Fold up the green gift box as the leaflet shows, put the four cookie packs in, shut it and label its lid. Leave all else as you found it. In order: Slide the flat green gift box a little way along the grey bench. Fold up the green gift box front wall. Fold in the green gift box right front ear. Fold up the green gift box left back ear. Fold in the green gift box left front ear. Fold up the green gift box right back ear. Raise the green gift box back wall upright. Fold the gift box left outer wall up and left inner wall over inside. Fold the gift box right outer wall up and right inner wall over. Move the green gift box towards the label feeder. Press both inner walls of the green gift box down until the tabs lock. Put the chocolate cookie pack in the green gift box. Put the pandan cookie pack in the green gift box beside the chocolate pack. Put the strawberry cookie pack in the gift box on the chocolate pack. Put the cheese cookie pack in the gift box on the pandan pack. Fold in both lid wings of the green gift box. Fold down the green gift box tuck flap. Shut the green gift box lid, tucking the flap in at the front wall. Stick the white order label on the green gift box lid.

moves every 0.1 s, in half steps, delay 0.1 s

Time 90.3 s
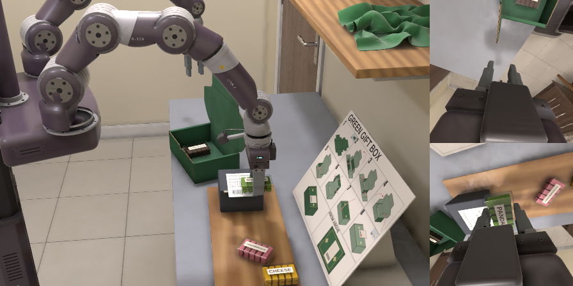C529 R520698549500600500509500400053e472588546 L477671684500600500408500461034e427573658

R439500615502466500500
R441502615502470502500
R443502617502476502500
R443506617502486502500
R445510619
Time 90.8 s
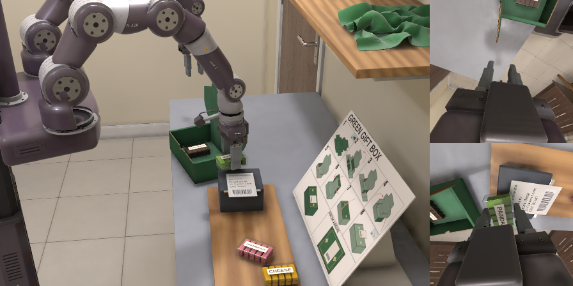C529 R504698581500600499537499407053e464585565 L477671684500600500408500461034e427573658

R447512617
R447516617
R456536600
R466560576502500500500
R481580545
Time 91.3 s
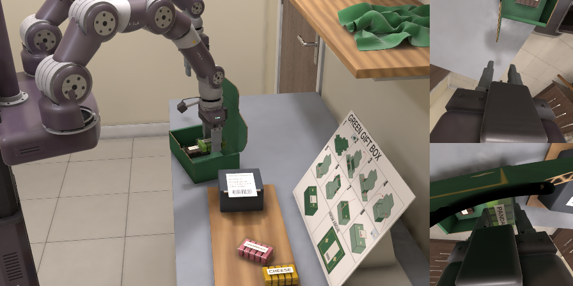C529 R491704611500600499539499408053e457591584 L477671684500600500408500461034e427572658

R493588514
R498578500
R498554498502500498513
R498528498
hold
